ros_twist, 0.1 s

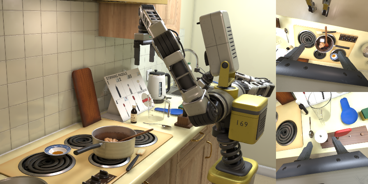R 362 -390 184, 57 13 -81, 10 -99 -9, 66. L 368 142 453, 0 0 -100, 0 100 0, 110. Base. Camera -375 1341 673, 52 -81 -25, -83 -55 4

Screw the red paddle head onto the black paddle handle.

right_twist: {linear: {x: -0.053, y: -0.045, z: 0.075}, angular: {x: -0.26, y: 0.16, z: 0.72}}
right_gripper: {position: 0.034}
left_twist: {linear: {x: 0.000, y: 0.000, z: 0.000}, angular: {x: 0.00, y: 0.00, z: 0.00}}
left_gripper: {position: 0.110}
cmd_vel: {linear: {x: 0.000, y: 0.000}, angular: {z: 0.00}}
